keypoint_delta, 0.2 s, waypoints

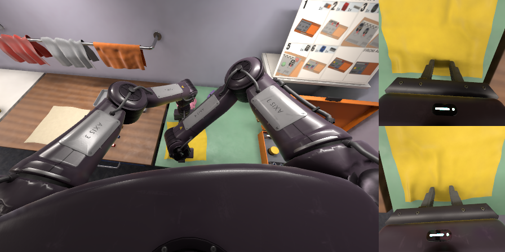R -35 694 190, 0 98 20, 100 0 -2, 36. L -29 694 372, 0 98 -20, -100 0 3, 38. Base. Head -6 62. Camera 709, 0 88 47, 100 0 0

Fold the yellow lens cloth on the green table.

R501502501507499500493499500 L500502500509500499489500500 B500500500
